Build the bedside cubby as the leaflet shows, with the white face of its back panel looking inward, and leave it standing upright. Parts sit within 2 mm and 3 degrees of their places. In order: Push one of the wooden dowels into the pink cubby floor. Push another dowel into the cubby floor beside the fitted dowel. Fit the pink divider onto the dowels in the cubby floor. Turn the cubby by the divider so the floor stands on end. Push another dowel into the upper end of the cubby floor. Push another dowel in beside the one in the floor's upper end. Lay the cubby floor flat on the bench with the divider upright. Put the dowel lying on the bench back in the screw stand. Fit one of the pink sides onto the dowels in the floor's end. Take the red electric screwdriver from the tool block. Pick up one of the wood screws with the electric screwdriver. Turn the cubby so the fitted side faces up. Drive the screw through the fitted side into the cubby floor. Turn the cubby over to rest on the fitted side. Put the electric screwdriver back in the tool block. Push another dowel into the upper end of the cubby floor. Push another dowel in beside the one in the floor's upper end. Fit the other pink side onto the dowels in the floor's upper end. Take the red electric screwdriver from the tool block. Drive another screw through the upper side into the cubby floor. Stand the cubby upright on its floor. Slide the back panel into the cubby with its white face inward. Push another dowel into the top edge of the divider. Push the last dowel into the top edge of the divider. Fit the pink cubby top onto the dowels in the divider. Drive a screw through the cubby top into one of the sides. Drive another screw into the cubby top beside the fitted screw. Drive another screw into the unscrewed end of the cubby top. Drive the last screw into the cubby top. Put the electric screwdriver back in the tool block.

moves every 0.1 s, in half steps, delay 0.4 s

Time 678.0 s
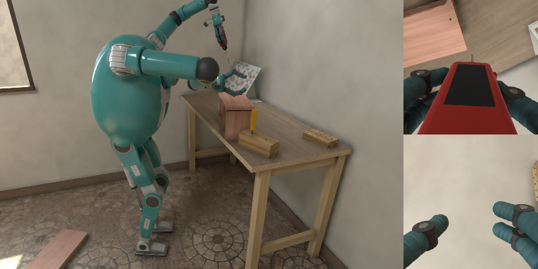C524 R546566544599498489502600500043t500469646i512530647m488530647e502540482 L530523640532595501527490596035t500526644i512474646m488474646e456494684

Re505466516
R500500500e510434533
Re506422544
Re503424548
Re497426552
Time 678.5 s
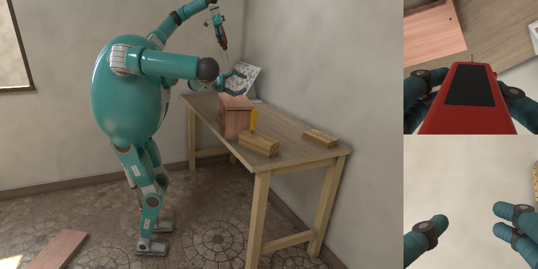C524 R547566544599498489502600500043t500469646i512530647m488530647e502537483 L530523640532595501527490596035t500526644i512474646m488474646e457494683

R500500500e493430556
R500496500e489432561
Re486436565
Re480440569
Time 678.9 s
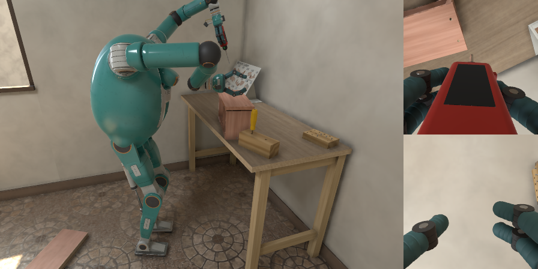C524 R547566544599498489502600499043t500469646i512530647m488530647e503521493 L530523640532595501527490596035t500526644i512474646m488474646e456494683

Re472444574
R498498500502502500500e468450576
Re462456580
R500500500e459462582
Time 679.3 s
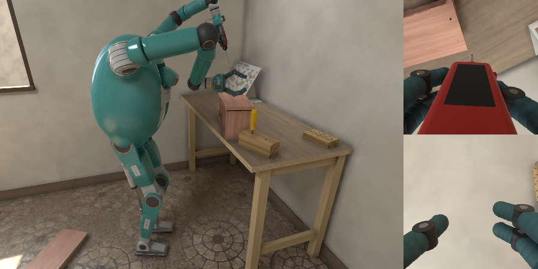C524 R547566544599498489502600499043t500469646i512530647m488530647e500506507 L530523640532595501527490596035t500526644i512474646m488474646e457494683

R500498502t500504500i500496500m500497500e454466579
R500504508512508505500t500512500i500488500m500488500e473482546
R503504514527516511500t500512500i500487500e494490502
R507512518535522516500t500508500i500492500m500489500
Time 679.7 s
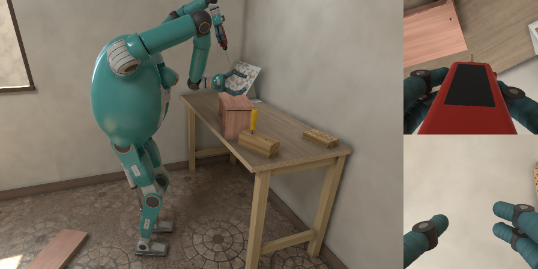C524 R547566544599498489502600500043t500469646i512530647m488530647e492496525 L530523640532595501527490596035t500526644i512474646m488474646e456494683

R507510522541528516500t500511496i500491497m500492497
R505510524543530516500t500503500i500497500m500498500
R503512526541532514500t500510497i500492498m500493498
R501510524541534512500t500520490i500484493m500484494
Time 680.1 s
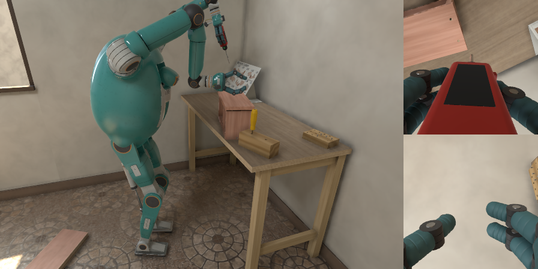C524 R547567546598505481497599513023t500480646i512519647m488520647e489494529 L530523640532595501527490596035t500526644i512474646m488474646e457494683

R501512524539534510500t500501500i500499500m500499500e504514506
R501510524539536508500t500491504i500506503m500505503e501512512
R497510526539536508500i500509504
R497510524539536508500
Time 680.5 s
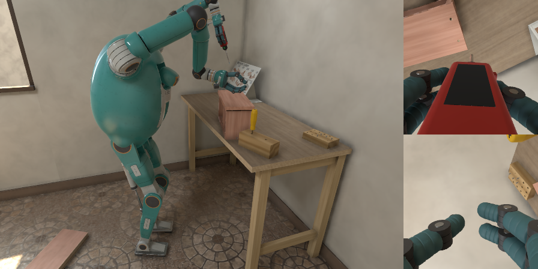C524 R548570551589525463494590544006t500489643i512512645m488513645e492497525 L530523640532595501527490596035t500526644i512474646m488474646e456494683

R497510522538538506500
R497510522538538506500m500501500
R497510524536538506500
R497510522536538506500
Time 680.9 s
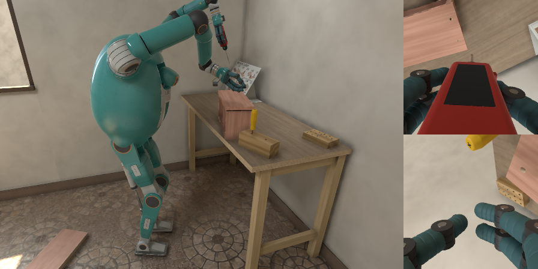C524 R548573556575544450504572569011t500486645i512514646m488514647e493501527 L530523640532595501527490596035t500526644i512474646m488474646e456494683

R495510522536538506500
R495510522536538506500
R497510522536538506500e504516502
R497510522537538508500e504514498
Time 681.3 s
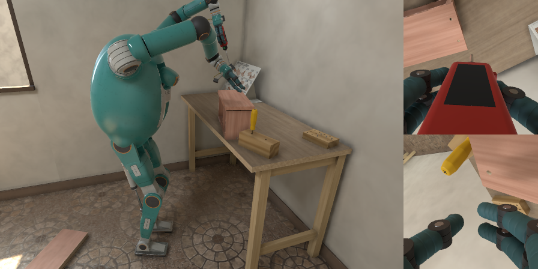C524 R546576561554564445527548583013t500484645i512515647m488515647e495507528 L530523640532595501527490596035t500526644i512474646m488474646e457494683

R495510522536540506500e506516496
R495512522536540506500e508518492
R497510522535540508500e507518488
R497510520535540508500e509516485
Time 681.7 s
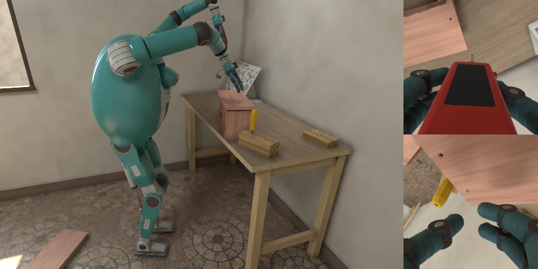C524 R545578566537579451547530583013t500484645i512515647m488515647e496511528 L530523640532595501527490596035t500526644i512474646m488474646e456494683

R497512522535540508500
R497508522535540508500
R495510522533540508500
R497510518528536506500
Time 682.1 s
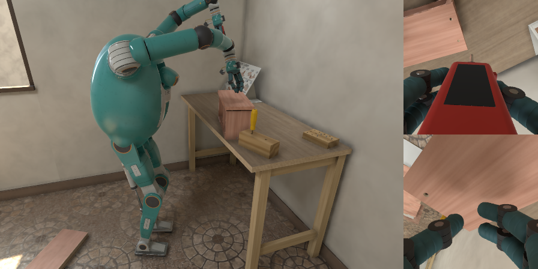C524 R544581571518592466570512570013t500484645i512515647m488515647e498515526 L530523640532595501527490596035t500526644i512474646m488474646e457494683

R497508516526530507500
R497508512520524505500
R498506508514518503500
R498502506508510504500
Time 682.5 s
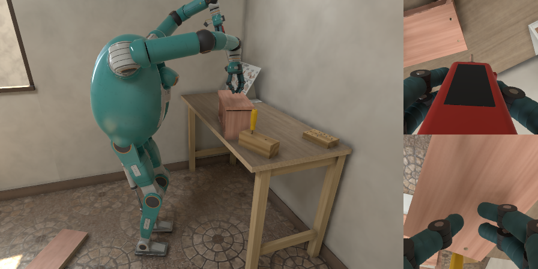C524 R543583577505599486588502547013t500484645i512515647m488515647e500519521 L530523640532595501527490596035t500526644i512474646m488474646e456494683

hold
hold
hold
hold
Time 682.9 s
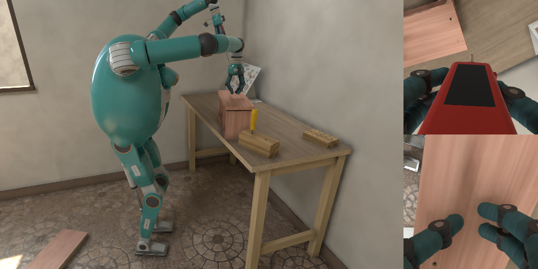C524 R542585579500600500595500531013t500484645i512515647m488515647e501521517 L530523640532595501527490596035t500526644i512474646m488474646e456494683

R502516496
R502528494
R502530496
R504524496500500498500
R502514498
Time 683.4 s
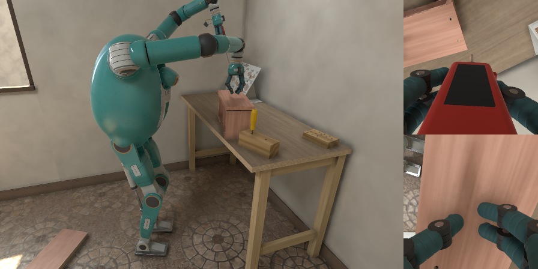C524 R542585579500600500595500531013t500484645i512515647m488515647e501522517 L530523640532595501527490596035t500526644i512474646m488474646e456494683

hold
hold
hold
hold
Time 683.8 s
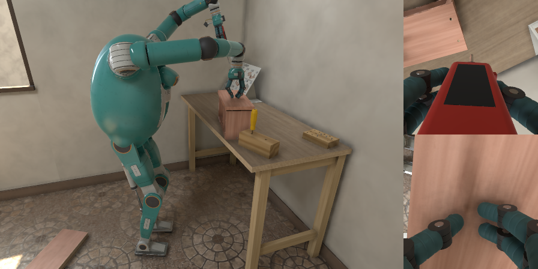C524 R543591578500600500595500532013t500484645i512515647m488515647e502524516 L530523640532595501527490596035t500526644i512474646m488474646e456494683

R500512500
R500522500
R500524500
R500526500
R500530500
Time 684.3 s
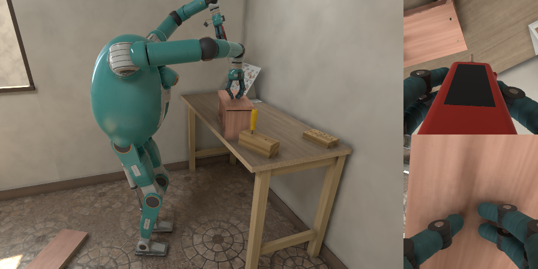C524 R543592578500600500595500532013t500484645i512515647m488515647e502525516 L530523640532595501527490596035t500526644i512474646m488474646e456494683

R500534500
R500540500
R500544500
Rt500505499i500496499m500496499
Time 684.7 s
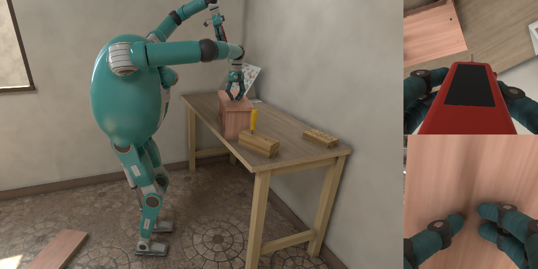C524 R543594578501600500595499531013t500484645i512515646m488515646e502526516 L529523640532595501527490596035t500526644i512474646m488474646e456494683

Rt500511496i500491497m500491497
Rt500519493i500486495m500486495
R502540500t500521490i500485494m500485494
R498536498t500512495i500491497m500491497
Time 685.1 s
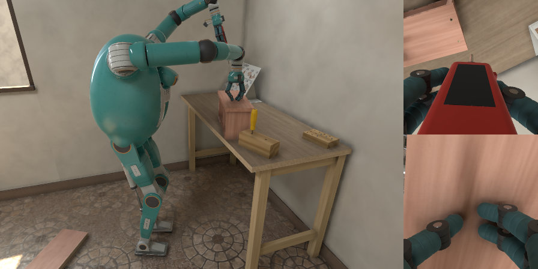C524 R543594578500600500595500531012t500484644i512514645m488514645e502527517 L529523639532595501527490596035t500526644i512474646m488474646e457494683

R494538496t500503500i500497501m500497501
R492540496t500498503i500502503m500502503
R494542496t500495504i500504504m500504504
R494542496498498504500t500493505i500505505m500505505
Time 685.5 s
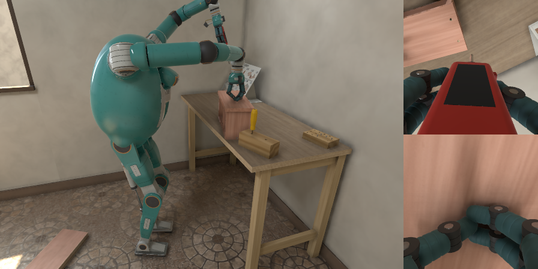C524 R544596579501600500595499531000t500498638i512504640m488504640e502528516 L530523640532595501527490596035t500526644i512474646m488474646e457494683

Rt500491505i500507505m500507505
Rt500490506i500508505m500508505
R494538496
R494520498498500502500t500487507i500511506m500511506
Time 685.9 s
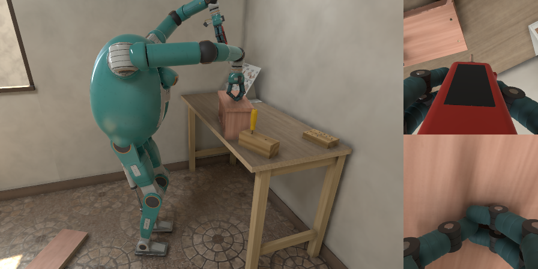C524 R544596579502600501595498532000t500498638i512504640m488504640e502528516 L529523640532595501527490596035t500526644i512474646m488474646e457494683

R496498498t500482507i500515506m500515506
R500476500500500500500t500480506i500517505m500517505
R504456502t500483504i500515503m500515503
R510436503502500498500i500508501m500508501
R516432505t500497501i500503501m500503501
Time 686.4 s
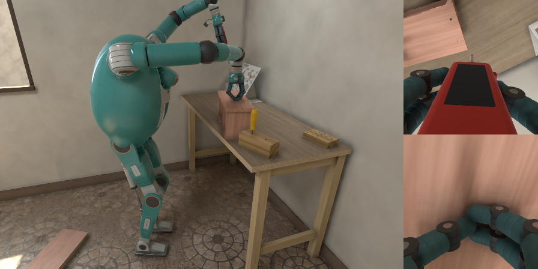C524 R543594579501600500595499532008t500487643i512513645m488513645e502527516 L530523640532595501527490596035t500526644i512474646m488474646e457494683

R520438507
R518446507
R514458505
R512468503
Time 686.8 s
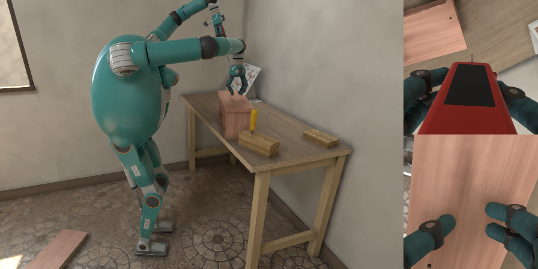C524 R546582579502600501595497532030t500476645i512523646m488523646e501521517 L529522640533595501527490596035t500526644i512474646m488474646e456494684

R506484502
R502498500
hold
hold
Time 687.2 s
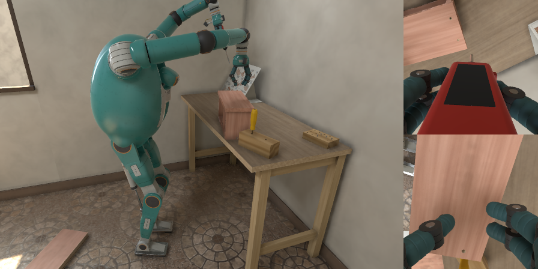C524 R549571581502600501595498532030t500476646i512523647m488523647e499517523 L529522640532595501527490596035t500526644i512474646m488474646e456494683

hold
hold
R500504500
R500506500
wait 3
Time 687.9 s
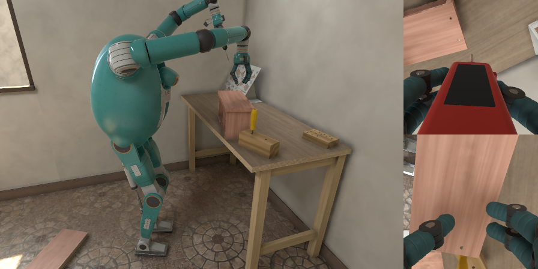C524 R550571581502600501595498532030t500476646i512523647m488523647e499517524 L530523640532595501527490596035t500526644i512474646m488474646e456494683

B501500498
B504501490
B508503480
B512504469
B515505459
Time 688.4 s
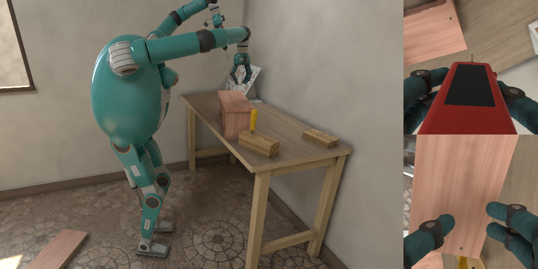C524 R550572580502600501595498531030t500476646i512523647m488523647e499517524 L530523640532595501527490596035t500526644i512474646m488474646e457494683

B519505450
B522506442
B525507435
B527507429
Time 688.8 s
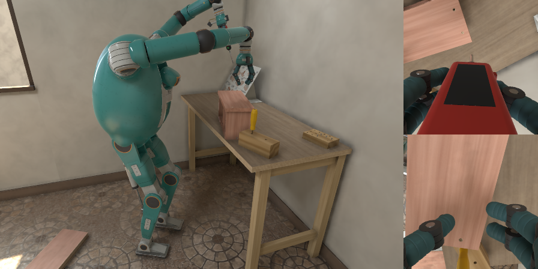C524 R555572572502600501597498525030t500476646i512523647m488523647e500517518 L539523633532595498533490594035t500526644i512474646m488474646e473494681

B529507425
B530508423
B530508422
B530507422
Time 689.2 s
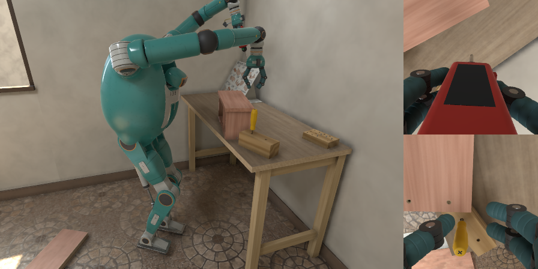C524 R567572545502600500600498504030t500476646i512523647m488523647e502517505 L564523608531595492553490585035t500526644i512474646m488474646e506494670

B529507424
B528507428
B526507432
B524507438
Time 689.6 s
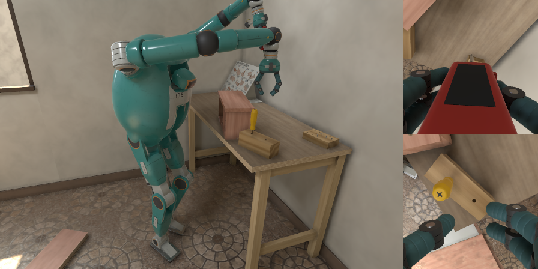C524 R573572517502600500598498483030t500476646i512523647m488523647e500517489 L583523578529595486569490572035t500526644i512474646m488474646e544494648

B521506445
B517505454
B514504463
B510503473
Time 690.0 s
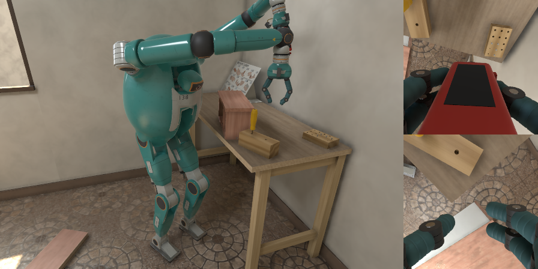C524 R572572486502600500592498462030t500476646i512523647m488523647e496517475 L596523544525595480583490555035t500526644i512474646m488474646e572494622

B506502484
hold
hold
hold
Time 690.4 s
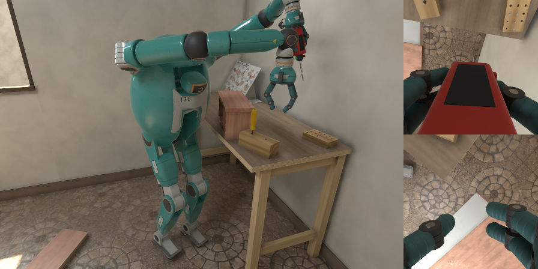C524 R568572467502600500586498449030t500476646i512523647m488523647e492517468 L600523521522595477590490543035t500526644i512474646m488474646e585494605

hold
hold
L520526507502492504500
L539554515504484508500
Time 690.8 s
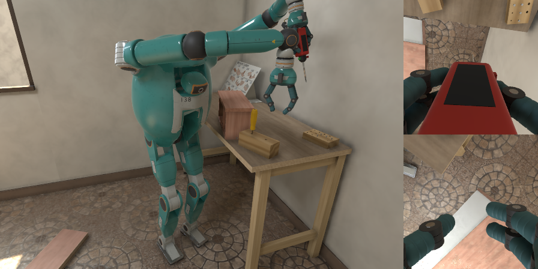C524 R568572466502600499586498448030t500476646i512523647m488523647e492517468 L600523520522595476590490542035t500526644i512474646m488474646e586494604

L554574521507478510500
L560584523507474510500
L563590526508472513500
L563588526508474513500
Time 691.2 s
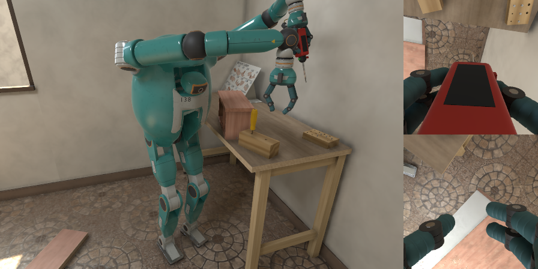C524 R568572466502600499586498448030t500476646i512523647m488523647e492517468 L603527521521595478589491546035t500526644i512474646m488474646e586496604

L562588524507474510500
L562588524506474509500
L562588524506474509500e512514481
L561588526507472510500e512514474
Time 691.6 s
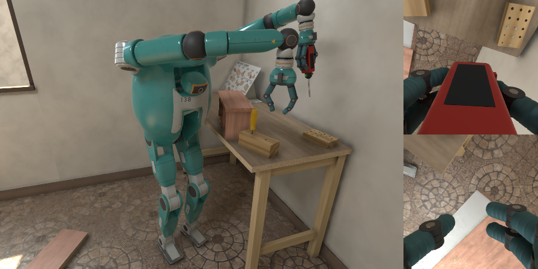C524 R568572466502600499586498448030t500476646i512523647m488523647e492517468 L616546526515598487579497562035t500526644i512474646m488474646e589501605

L561586526506472509500e515520471
L558584526507474508500e517524465
R500498500 L550574523505478506500
L544562518504482505500
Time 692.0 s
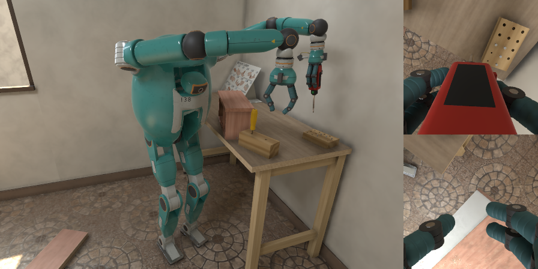C524 R568572466502600499586498448030t500476646i512523647m488523647e492517468 L632569532507600495563499578035t500526644i512474646m488474646e591505600

L533548515503486502500
L524534511502490501500
L512516507502494501500
hold
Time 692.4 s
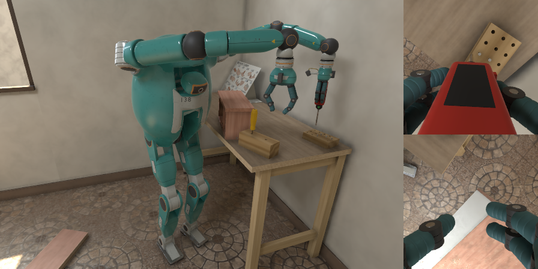C524 R568572466502600499586498448030t500476646i512523647m488523647e492517468 L643586537501600500548499587035t500526644i512474646m488474646e595511593

hold
hold
hold
L502508497497500500500
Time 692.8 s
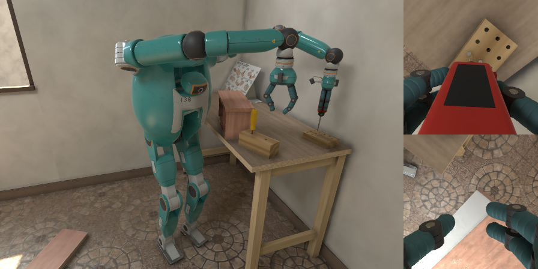C524 R568572466502600499586498448030t500476646i512523647m488523647e492517468 L646591539500600501544499590035t500526644i512474646m488474646e596513590

L505518496493500502500
L504514498494500501500
hold
hold
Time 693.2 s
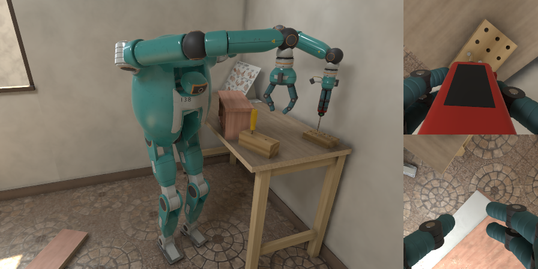C524 R568572466502600499586498448030t500476646i512523647m488523647e492517468 L646591538500600501544499590035t500526644i512474646m488474646e596514590

hold
hold
hold
hold
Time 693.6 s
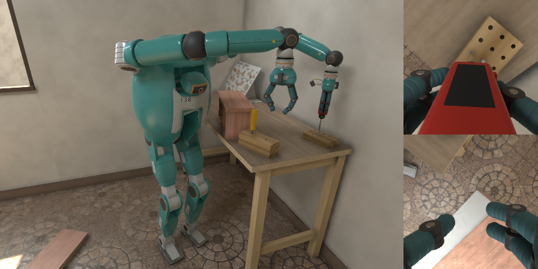C524 R568572466502600499586498448030t500476646i512523647m488523647e492517468 L647594538500600498544502590035t500526644i512474646m488474646e596515590

hold
L500500500
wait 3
L497498500
L497500500
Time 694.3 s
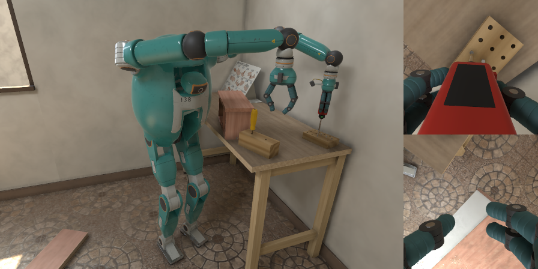C524 R568572466502600499586498448030t500476646i512523647m488523647e492517468 L647594538500600498544502590035t500526644i512474646m488474646e596515590

L497504500
L497508500
L499508502
hold
L500506500500500503500
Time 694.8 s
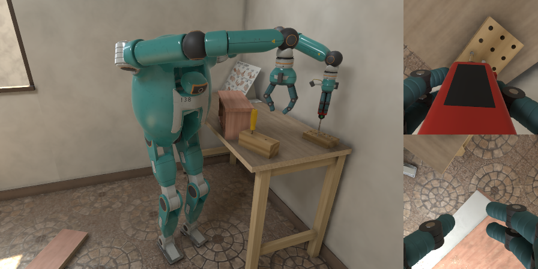C524 R568572466502600499586498448030t500476646i512523647m488523647e492517468 L647595538500600498544502590035t500526644i512474646m488474646e596515590

hold
L500500500
hold
hold
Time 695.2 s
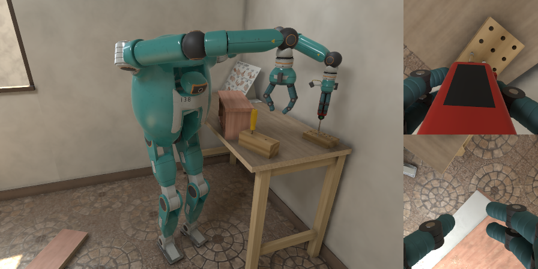C524 R568572466502600499586498448030t500476646i512523647m488523647e492518468 L646595538499600498544502590035t500526644i512474646m488474646e596515590

L500502500
hold
hold
hold
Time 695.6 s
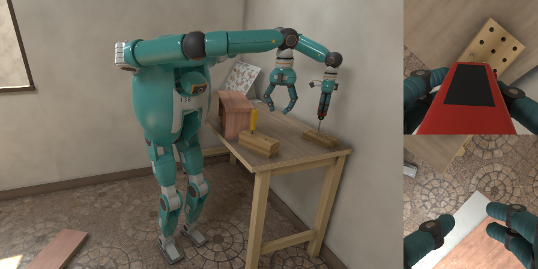C524 R568572466502600499586498448030t500476646i512523647m488523647e492517468 L646595538499600498544503590035t500526644i512474646m488474646e596516590

hold
hold
hold
hold
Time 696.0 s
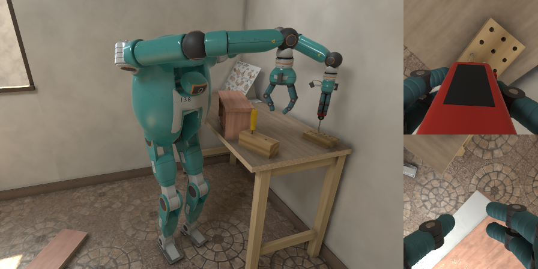C524 R568572466502600499586498448030t500476646i512523647m488523647e492517468 L646595538499600498544503590035t500526644i512474646m488474646e596516590

hold
hold
hold
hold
